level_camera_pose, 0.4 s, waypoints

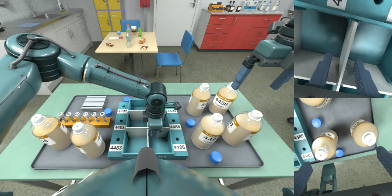R 328 216 272, 0 100 0, 100 0 0, 110. L 29 451 258, 0 100 0, 1 0 -100, 38. Base. Head 0 45. Camera 530, 0 71 71, 100 0 0
R582554318500600500600500500110 L507613314500600500501500400038 B500500500 E500500

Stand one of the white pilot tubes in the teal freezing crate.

L506602315500600500501500400038
